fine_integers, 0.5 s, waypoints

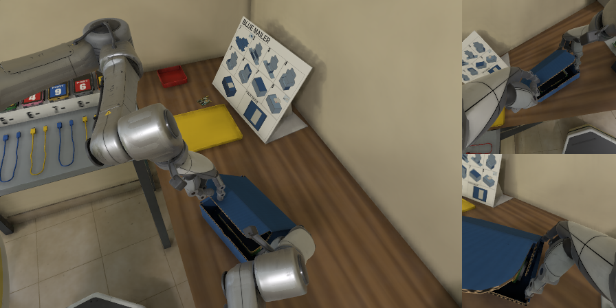R 644 -162 88, -6 42 -91, 100 8 -3, 75, tips 9 -12 132, 16 112 134, 7 47 80, -11 44 71. L 488 -34 223, -29 -4 -96, -95 -13 29, 0, tips 27 -85 102, 31 -119 131, 6 -44 70, -10 -41 64. Base. Camera 372 -407 795, 34 59 -74, 86 -50 -1
64374,-16189,8764,-18865,-20386,-3911,7525,851,-1194,13227,1634,11205,13423,653,4697,8032,-1054,4384,7117,48847,-3373,22275,21911,-19071,-2905,0,2723,-8546,10195,3084,-11853,13124,572,-4391,7012,-1026,-4071,6388,0,0,0

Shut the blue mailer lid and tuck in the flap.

64228,-16123,7669,-18882,-20385,-3982,6048,951,-600,13325,1532,11122,13421,635,4729,7980,-1052,4384,7108,46849,-3842,18920,21884,-19098,-2843,0,2730,-8507,10228,3153,-11682,13196,545,-4338,7036,-1024,-4073,6379,-29,12,3
